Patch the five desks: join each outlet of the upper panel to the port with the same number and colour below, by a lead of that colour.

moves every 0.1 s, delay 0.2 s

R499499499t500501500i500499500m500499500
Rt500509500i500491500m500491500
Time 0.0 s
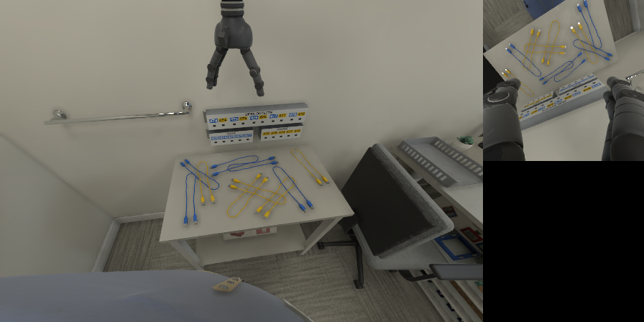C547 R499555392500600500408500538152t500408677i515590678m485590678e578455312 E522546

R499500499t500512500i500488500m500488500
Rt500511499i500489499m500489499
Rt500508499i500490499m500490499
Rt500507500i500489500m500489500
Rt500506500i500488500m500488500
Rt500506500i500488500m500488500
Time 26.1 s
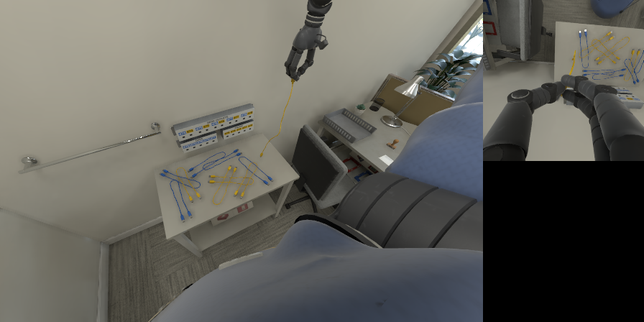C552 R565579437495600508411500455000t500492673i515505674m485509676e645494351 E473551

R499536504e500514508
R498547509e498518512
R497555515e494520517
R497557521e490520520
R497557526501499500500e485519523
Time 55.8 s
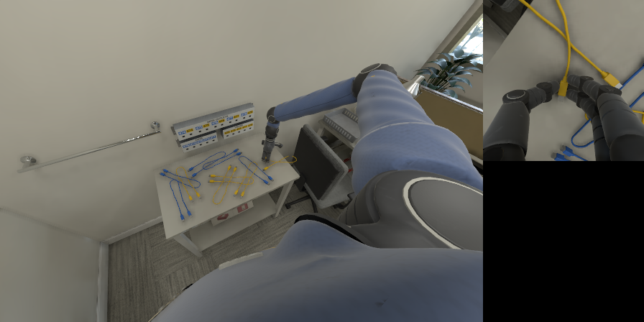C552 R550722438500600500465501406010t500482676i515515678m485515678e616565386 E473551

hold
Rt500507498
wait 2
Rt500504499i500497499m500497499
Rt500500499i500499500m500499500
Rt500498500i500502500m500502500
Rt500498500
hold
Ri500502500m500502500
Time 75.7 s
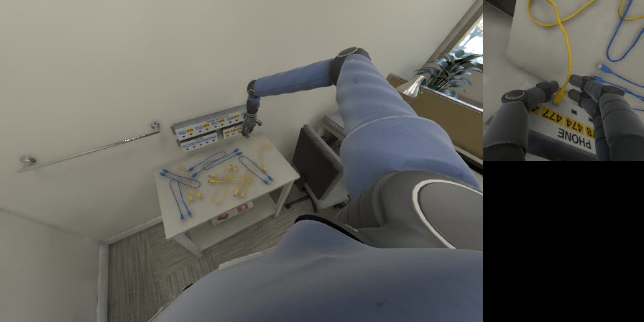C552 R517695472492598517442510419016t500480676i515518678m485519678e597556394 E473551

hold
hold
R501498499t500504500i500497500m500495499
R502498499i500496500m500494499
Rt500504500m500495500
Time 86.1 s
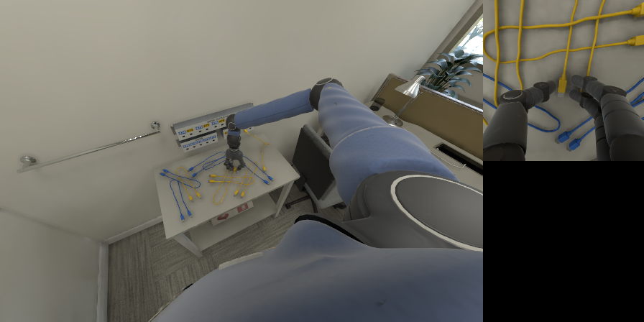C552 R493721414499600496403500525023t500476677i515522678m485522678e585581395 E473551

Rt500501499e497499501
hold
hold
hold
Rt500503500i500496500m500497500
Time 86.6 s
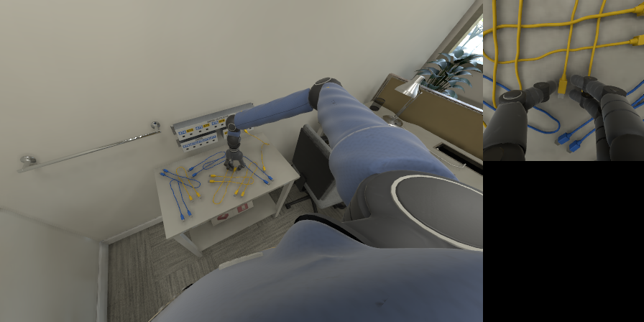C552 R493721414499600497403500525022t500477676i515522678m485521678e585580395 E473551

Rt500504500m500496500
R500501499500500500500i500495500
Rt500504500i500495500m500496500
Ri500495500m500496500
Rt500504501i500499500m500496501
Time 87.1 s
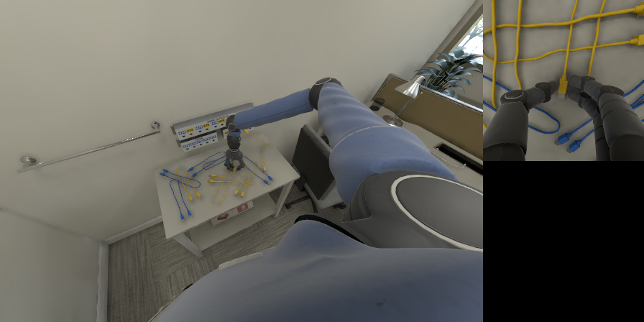C552 R493721414499600497403500525014t500480676i515517678m485518677e585580395 E473551

Rt500499501i500501500m500496501
Rt500501500i500498499m500501500
Rt500504498i500495498m500499499
Rt500508497i500493498m500497498
Rt500509497i500493498m500494498
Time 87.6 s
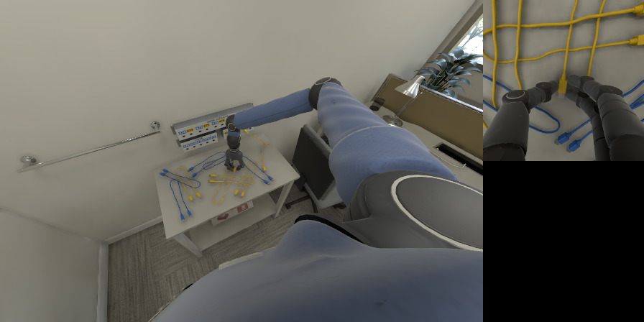C552 R493721415499600497403500525012t500481677i515516678m485516678e584580395 E473551

hold
Rt500508497
Ri500493498
hold
hold
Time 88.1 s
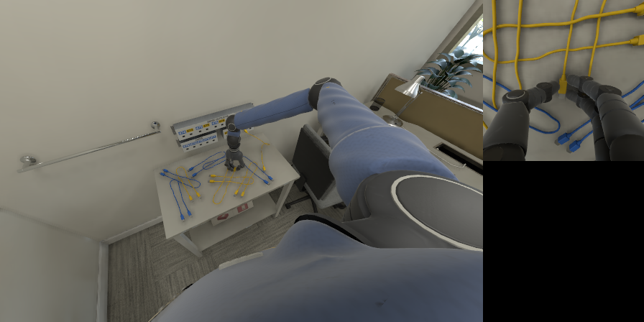C552 R493721414499600497403500525010t500482676i515515678m485515677e584580395 E473551

R500496498t500512495i500490496m500492497
R500490498t500516494i500487495m500489496
R500483499t500516493
R499477499t500513494i500488495m500490496
R499469500t500510496i500490496m500492497
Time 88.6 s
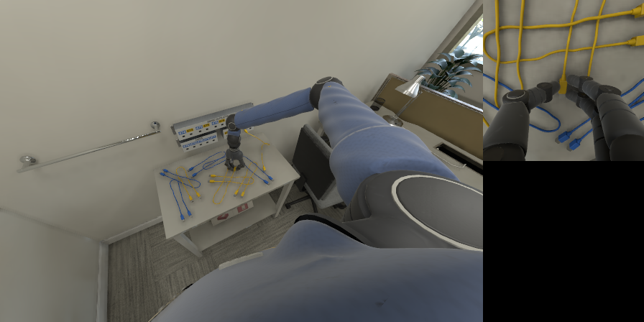C552 R493718414499600497403500525009t500483676i515515678m485514677e586578395 E473551

R501461503
R503457510501498499500t500511496e507475502
R506457518502496499500t500513494i500488495m500490496
R509455528504494499500t500515494i500487495m500489496
R512453536505492499500t500511496i500490496m500492497
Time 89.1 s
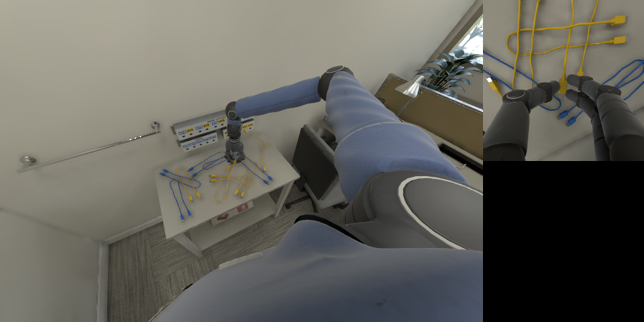C552 R495699419499600499402499522009t500482676i515515678m485514677e591567395 E473551

R513448539505491498500e507470500
R512446538505492498500e505469500
R508443533505492499500t500512495e507470499
R506440527504492499500t500511496e507471498
R503436522503490499500t500512495e504471498
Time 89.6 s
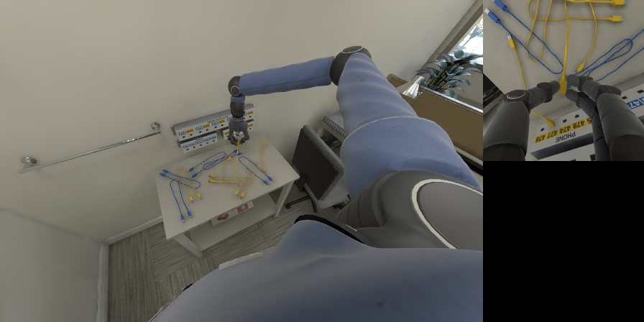C552 R501673438500600507400499507009t500482676i515515678m485514677e596552395 E473551

R499433518501489499500t500513494i500488495m500490496e501468498
R496434513500489499500t500515494i500487495m500489496e496469499
R494433509500489499500t500516493i500486494m500488495e497470498
R493432507500489500500e495471498
R493433506500490499500e492471498
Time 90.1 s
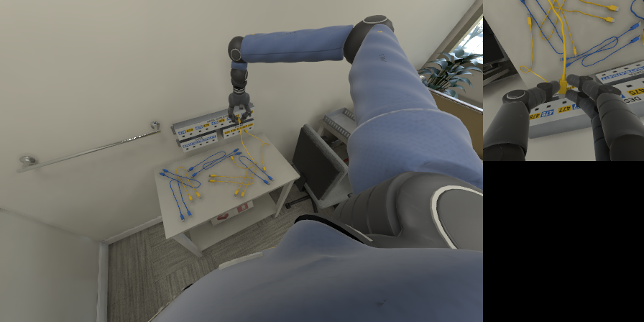C552 R501638448498600510401500488009t500483676i515515678m485514677e598534393 E473551

R493432506500490499500e490462496
R494433506500490499500e487454494
R494432506500490500500t500513495i500488496m500490497e486449491
R493433505500490500500t500510496i500490496m500493497e484448489
R494436505500491499500e482447486
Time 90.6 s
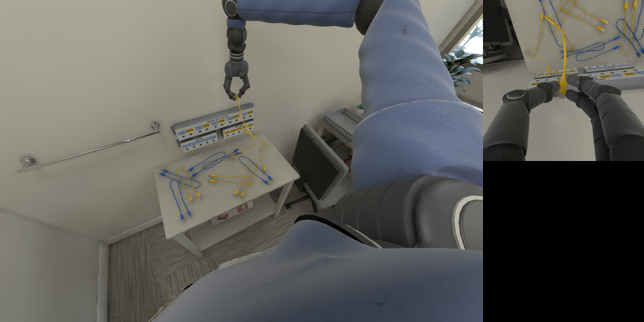C552 R497603452496600509405500469009t500483676i515515678m485514677e594512389 E473551

R494442504500492499500i500490496m500492497e479447484
R495454504500493500500e481455485
R497468502500495500500e485468488
R499483500e490483494
hold
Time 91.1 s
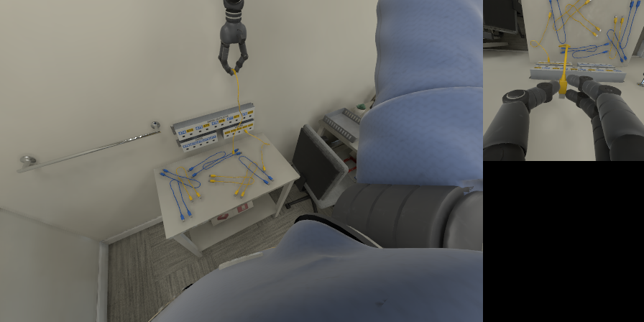C552 R495576455495600509410500456009t500482676i515515678m485514677e587486381 E473551

R500499499
hold
hold
hold
hold
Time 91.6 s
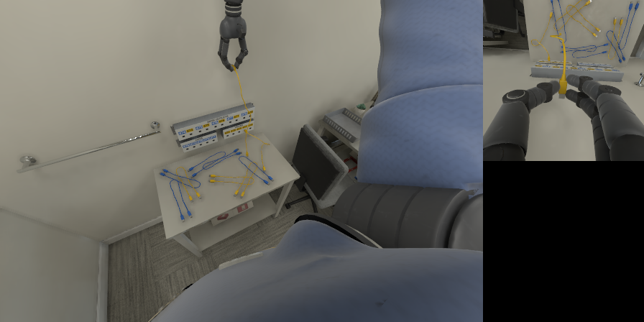C552 R495575455495600509410500456009t500482676i515515678m485514677e586484380 E473551

hold
hold
hold
hold
hold
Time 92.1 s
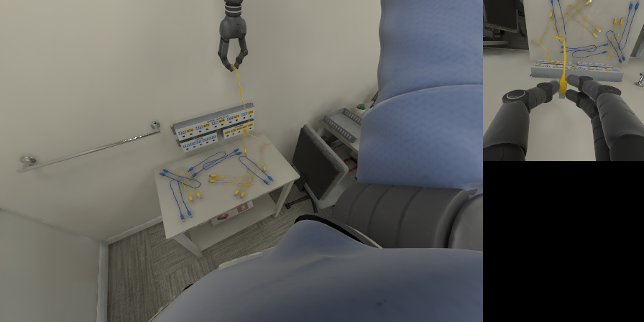C552 R495575455495600509410500456009t500482676i515515678m485514677e586484380 E473551

hold
hold
hold
hold
hold
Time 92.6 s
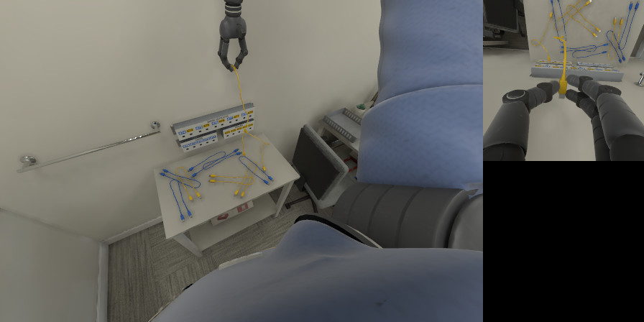C552 R495575455495600509410500456009t500482676i515515678m485514677e586484380 E473551

hold
hold
hold
hold
hold
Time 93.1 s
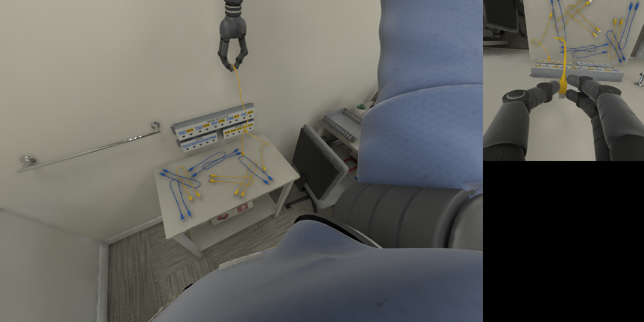C552 R495575455495600509410500456009t500482676i515515678m485514677e586484380 E473551

hold
hold
hold
hold
hold
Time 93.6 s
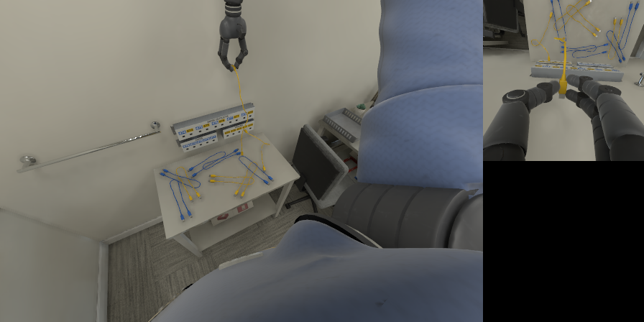C552 R495575455495600509410500456009t500482676i515515678m485514677e586484380 E473551

hold
hold
hold
hold
hold
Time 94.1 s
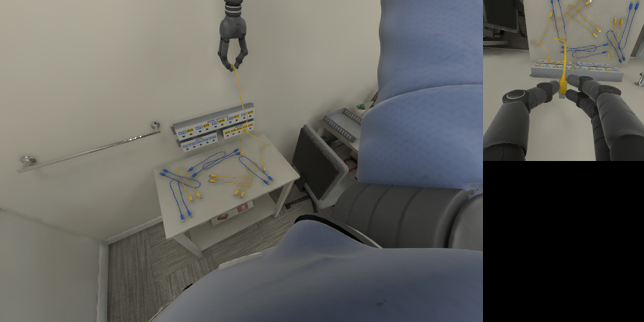C552 R495575455495600509410500456009t500482676i515515678m485514677e586484380 E473551

hold
hold
hold
hold
hold
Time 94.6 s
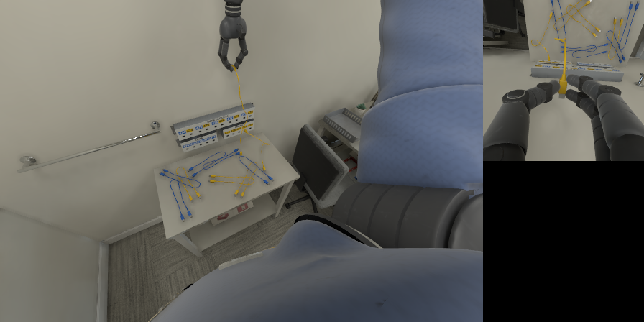C552 R495575455495600509410500456009t500482676i515515678m485514677e586484380 E473551

hold
hold
hold
hold
hold
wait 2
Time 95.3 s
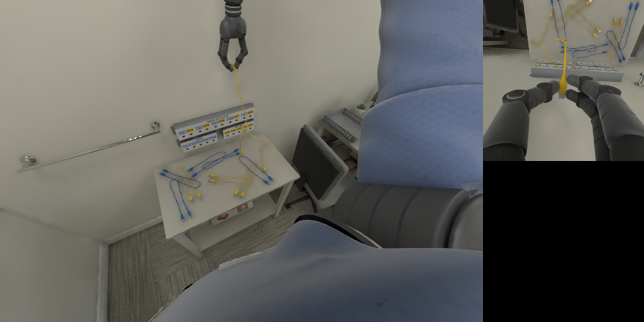C552 R495575455495600509410500456009t500482676i515515678m485514677e586484380 E473551

hold
R508494495e504495496
R519490492e513488490
R533491487t500511496i500489495e527492487
R543497484t500510496e538502488
R552501482i500489496e546509488
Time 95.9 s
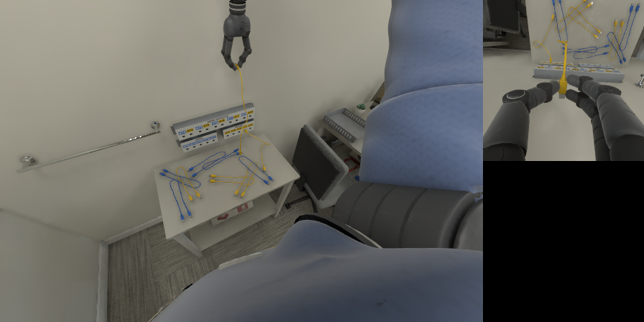C552 R503573452495599509410500456009t500482676i515515678m485514677e593481376 E473551

R556500482t500511496e549511486
R557501481e550513483
R556501480t500513495i500488495m500490496
R556500480t500515494i500486494m500489496
R556500481e544513477
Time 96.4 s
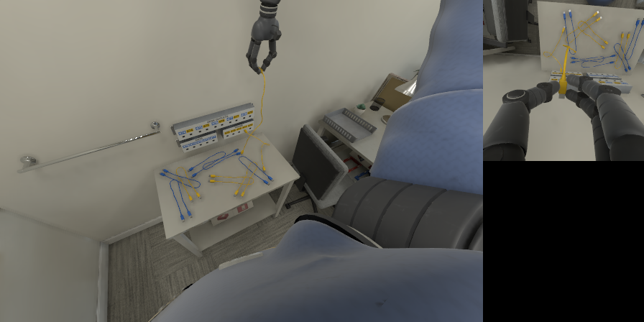C552 R532574444495599509410499456009t500482676i515514678m485514677e620486366 E473551

R553500482e537506475
R546499484t500515494e531503476
R535499487e523502481
R524499490e514501487
R512499495e506500494
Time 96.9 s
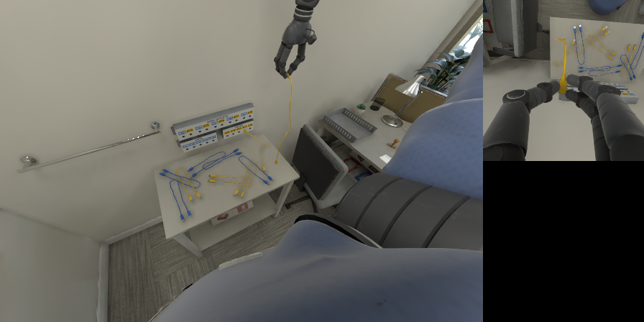C552 R558575436495599509410499456009t500483676i515514678m485514677e640491353 E473551

R503499498t500510496i500490496m500492497
Rm500493497
hold
hold
hold
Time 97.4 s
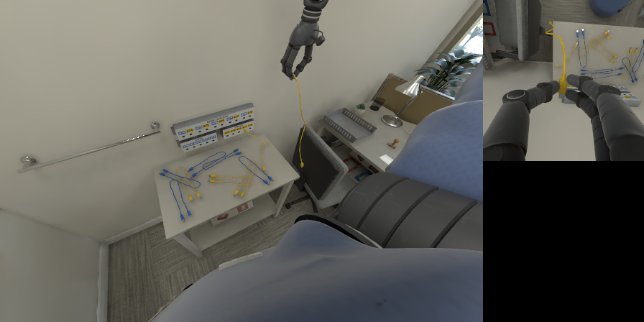C552 R561575435496600509410500456009t500482676i515514678m485514677e642490351 E473551

hold
hold
R499498498
hold
hold
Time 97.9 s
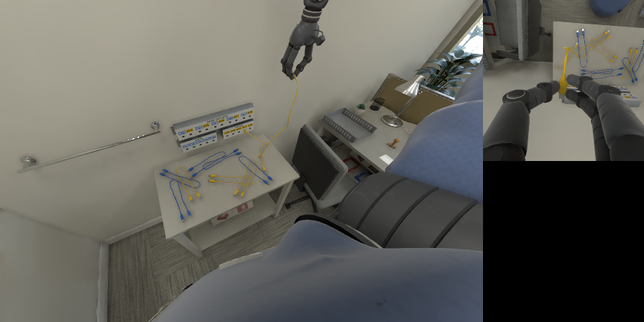C552 R561575435496600509410500456009t500482676i515514678m485514677e642490351 E473551

hold
hold
hold
hold
hold
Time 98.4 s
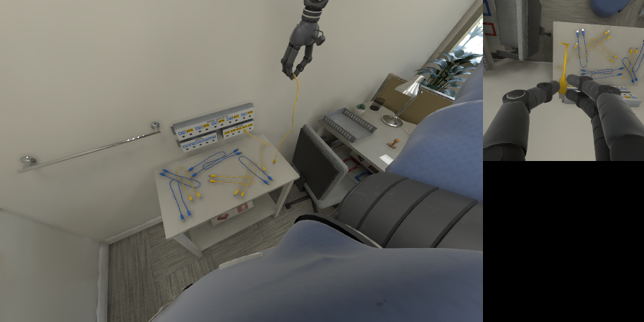C552 R561575435496600509410500456009t500482676i515514678m485514677e642490351 E473551

hold
hold
hold
hold
R499509499
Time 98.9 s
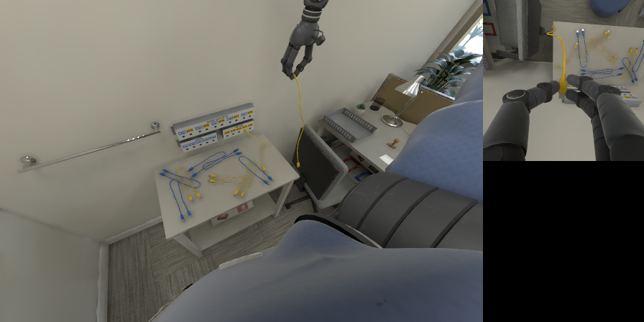C552 R561575435496600509410500456009t500482676i515514678m485514677e642490351 E473551

R499522500
R498538503
R497550506e499520513
R496558513t500511496i500489496m500492497e494519516
R494560519t500513495i500488495m500490497e490520520
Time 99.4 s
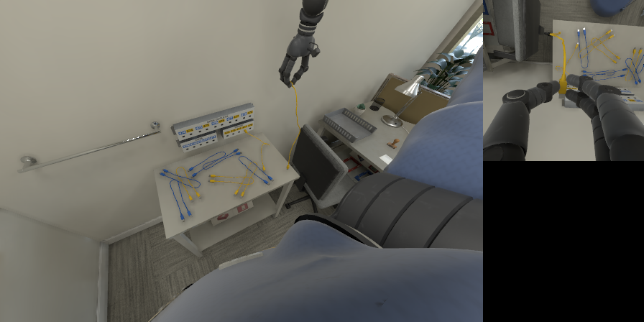C552 R561587437496600508410500456009t500482676i515514678m485514677e643494354 E473551

R493559524t500515494i500486494m500489496e485519523
R493558527
R492556530501499500500
R491556531e473520528
R488556531e470522529
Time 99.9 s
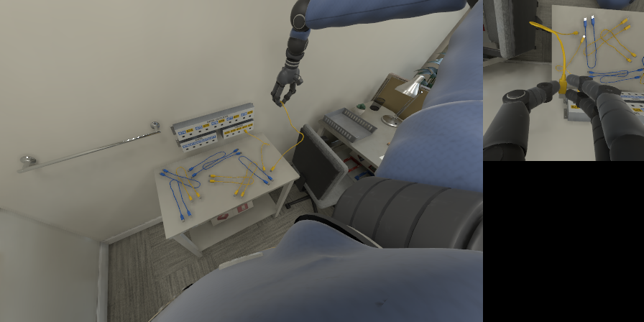C552 R557623451496600507411500455009t500482676i515514678m485514677e632504368 E473551

R484556528502499501500e468525529
R477555522e465526529
R469554515501499501500e461527529
R460550506500499500500e458528528
R453547498e456528526
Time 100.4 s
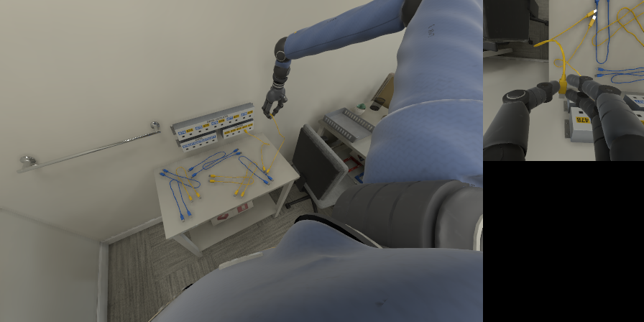C552 R547653465496600507411500454009t500482676i515514678m485514677e613515383 E473551

R447543492500500500500e455526523
R446538487499500500500e457527520
R449534486498499500500e466538517
R454531489e476549514
R463528494t500513495i500488495m500490496e484550510
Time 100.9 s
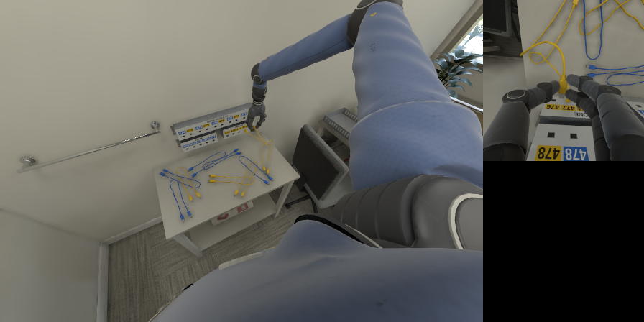C552 R521676461497600504412500453009t500482676i515514678m485514677e591529394 E473551

R471523499500500501500t500510496i500490496m500493497e486545507
R479520506t500511496i500489496m500492497
R484518513t500510496i500490496e478528506
R487512516m500492497e478521506
R491509514t500512495i500489495m500491496
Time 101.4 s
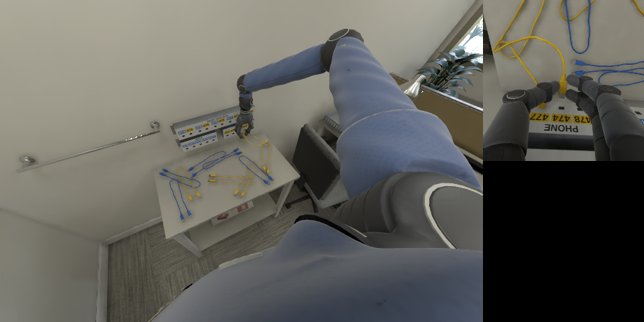C552 R507689463497600503412498453009t500482676i515514678m485514677e582548398 E473551

R495502508t500511496i500490496m500492497
R499499502
hold
hold
R498498502
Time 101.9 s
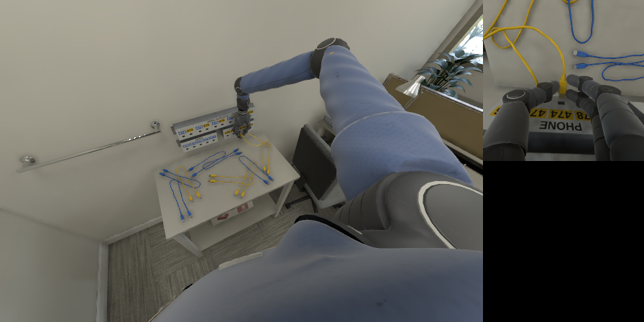C552 R505692467497600503412498453009t500482676i515514678m485514677e578551399 E473551

R496498505
R496498505501500499500
R497498503
R499498501
hold
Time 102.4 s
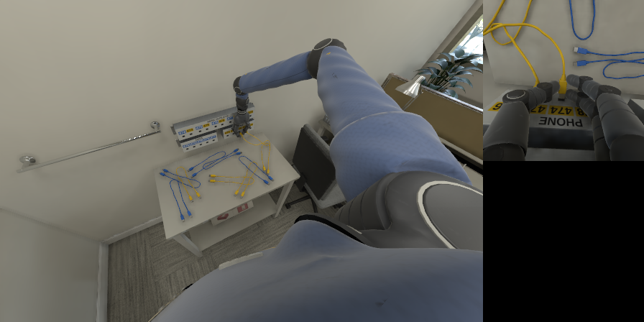C552 R504692470497600504412499453009t500482676i515514678m485514677e575552399 E473551

hold
hold
R500498499500500501500
hold
R499498501499499501500
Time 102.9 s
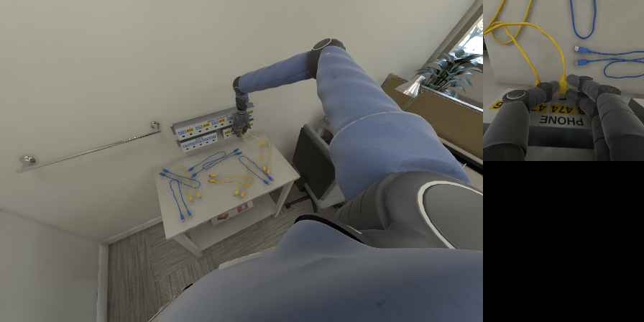C552 R504692470497600504412499453009t500482676i515514678m485514677e575552399 E473551

R498498503499497500500
R498498505500495500500
R498498506500495500500t500512495i500489496m500491497
R498498505499496499500t500514494i500488495m500489496
Rt500516493i500486494m500488495
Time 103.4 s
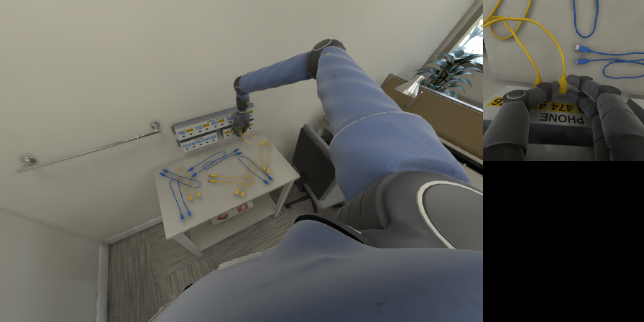C552 R503692472495600504415498448009t500482676i515514678m485514677e575552400 E473551

R498498504
Rt500515494
Rt500516493m500487495
R498497503497501498500t500517493i500485494
R498496504496501498500
R497497505496500498500t500517492
